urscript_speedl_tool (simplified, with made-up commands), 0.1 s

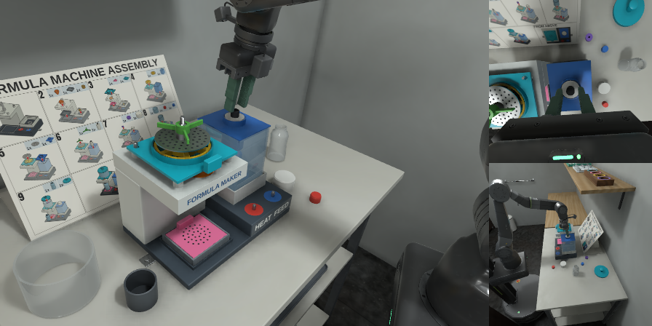R 9 268 641, -13 99 10, 66 1 76, 30. Base. Camera 516, 5 54 84, 100 -9 0

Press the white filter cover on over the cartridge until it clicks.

speedl(in_tool([-0.080, 0.166, -0.041, 0.05, 0.15, -0.35]), a=5)
rq_move(94)
set_base([0.000, 0.000, 0.00])
